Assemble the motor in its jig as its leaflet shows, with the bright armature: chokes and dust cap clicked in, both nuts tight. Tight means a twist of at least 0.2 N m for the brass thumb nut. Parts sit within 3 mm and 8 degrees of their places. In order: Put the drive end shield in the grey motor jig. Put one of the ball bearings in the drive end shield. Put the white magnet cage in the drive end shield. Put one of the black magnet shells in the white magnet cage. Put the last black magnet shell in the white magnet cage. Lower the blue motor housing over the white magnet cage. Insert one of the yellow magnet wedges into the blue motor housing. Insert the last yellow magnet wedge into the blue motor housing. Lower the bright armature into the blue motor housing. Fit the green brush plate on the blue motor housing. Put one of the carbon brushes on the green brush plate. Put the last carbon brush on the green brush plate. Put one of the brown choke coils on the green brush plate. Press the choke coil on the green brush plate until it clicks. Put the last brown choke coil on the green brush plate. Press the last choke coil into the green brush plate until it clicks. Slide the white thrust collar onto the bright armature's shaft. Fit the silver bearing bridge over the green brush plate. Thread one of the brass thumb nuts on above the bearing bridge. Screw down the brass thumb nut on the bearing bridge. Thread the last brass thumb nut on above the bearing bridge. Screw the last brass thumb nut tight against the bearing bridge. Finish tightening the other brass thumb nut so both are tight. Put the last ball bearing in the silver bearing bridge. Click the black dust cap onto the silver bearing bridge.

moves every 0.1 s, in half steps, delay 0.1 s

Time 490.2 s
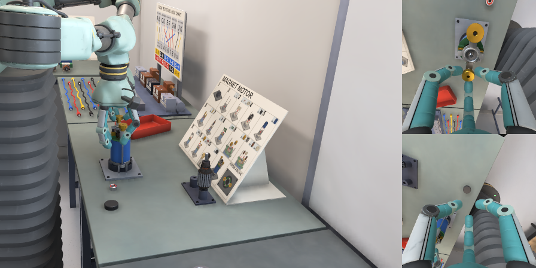C521 R455595477500600500402500481030t500477647i520511647m481511646e434527410 L446604547500600501446501416027t500520645i520489646m483489646e436516610

Lt500502501
Li501499501m498499501
Lt500502501
hold
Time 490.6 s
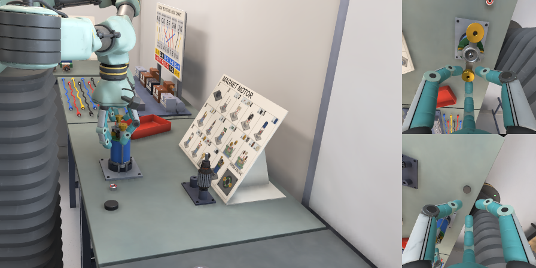C521 R455595477500600500402500481030t500477647i520511647m481511646e434527410 L445604547500600501446501416029t500522646i520489646m481489646e436516610

Lm499500500
hold
hold
hold
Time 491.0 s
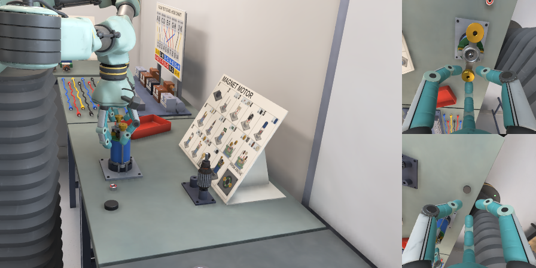C521 R455595477500600500402500481030t500477647i520511647m481511646e434527410 L445604547500600501446501416031t500523646i521488647m480488647e436516610

hold
hold
hold
hold
